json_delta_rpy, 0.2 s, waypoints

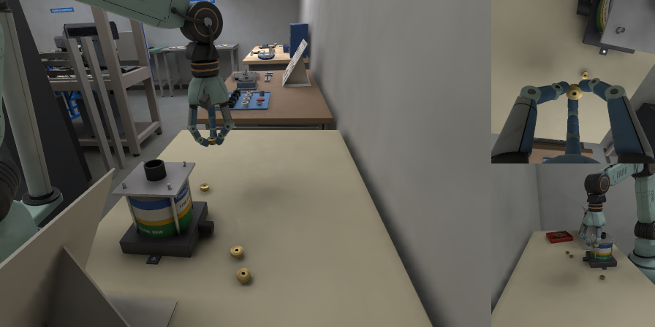R 395 185 174, 0 0 -100, -91 43 0, 19, tips 0 -16 145, 17 9 146, -15 8 145. Base. Camera 500 -430 431, -4 88 -47, 100 2 -5

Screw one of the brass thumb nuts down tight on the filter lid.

{"arm": {"position": {"x": -25.5, "y": -43.1, "z": 29.3}, "rotation": {"roll": 0.4, "pitch": 0.3, "yaw": 11.7}, "grip": 0.03, "thumb": {"thumb_x": 0.0, "thumb_y": 19.4, "thumb_z": -10.7}, "index": {"index_x": -27.2, "index_y": -14.7, "index_z": -18.4}, "middle": {"middle_x": 26.5, "middle_y": -13.3, "middle_z": -18.0}}, "base": {"forward": -0.1, "left": -0.2, "turn_left": 0.0}}
